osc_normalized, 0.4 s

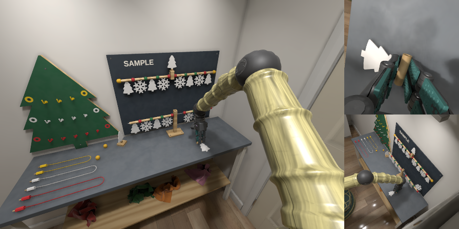R 836 -284 23, -22 -6 -97, 94 25 -23, 20. Base. Head -6 30. Camera 140 -10 652, 86 -9 -50, -10 -99 0

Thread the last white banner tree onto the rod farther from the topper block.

[-0.001, 0.005, 0.024, 0.000, 0.000, 0.000, 0.84, 0.000, 0.000, 0.000, 0.000, 0.000]
